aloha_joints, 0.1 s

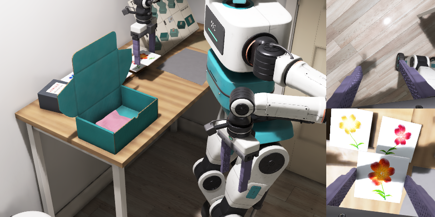R joints 76 96 -87 125 -95 80 -106, 305 -427 113, 0 0 -100, -71 -70 0, 99. L joints 90 118 -87 138 -88 92 -145, 209 439 174, 0 0 -100, 26 -97 0, 78. Torso joints 376. Base. Camera 615 1375 1106, -17 -80 -57, -98 21 0
[1.568, 2.065, -1.517, 2.413, -1.531, 1.605, -2.530, 0.61, 1.319, 1.680, -1.513, 2.176, -1.662, 1.398, -1.845, 0.78, 0.376, 0.000, 0.000, 0.000]

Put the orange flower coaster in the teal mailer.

[1.568, 2.066, -1.518, 2.413, -1.531, 1.604, -2.530, 0.61, 1.278, 1.627, -1.539, 2.232, -1.722, 1.354, -1.729, 0.69, 0.376, 0.000, 0.000, 0.000]
